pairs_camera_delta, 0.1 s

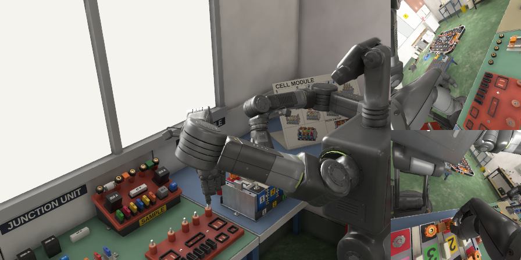R 245 137 1414, 9 91 41, 4 41 -91, 0, tips 15 35 124, 16 58 125, 6 44 74, -10 40 66, -21 39 59. L 33 189 1198, 8 91 41, -17 -40 90, 20, tips 15 -22 124, 15 -71 126, 7 -43 74, -10 -40 66, -22 -39 59. Base. Camera 1724, -8 -91 -41

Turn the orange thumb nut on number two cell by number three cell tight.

R: position x=+0 y=+0 z=-1 rotation rx=-1.9 ry=-25.5 rz=-11.4 grip=-1 thumb thumb_x=+0 thumb_y=+0 thumb_z=+0 index index_x=+0 index_y=+0 index_z=+0 middle middle_x=+0 middle_y=+0 middle_z=+0 ring ring_x=+0 ring_y=+0 ring_z=+0 little little_x=+0 little_y=+0 little_z=+0 | L: position x=+0 y=+0 z=+0 rotation rx=+0.1 ry=+0.0 rz=+0.0 grip=+1 thumb thumb_x=+0 thumb_y=+0 thumb_z=+0 index index_x=+0 index_y=+0 index_z=+0 middle middle_x=+0 middle_y=+0 middle_z=+0 ring ring_x=+0 ring_y=+0 ring_z=+0 little little_x=+1 little_y=+0 little_z=-1 | base forward=+0 left=+0 turn_left=+0.0
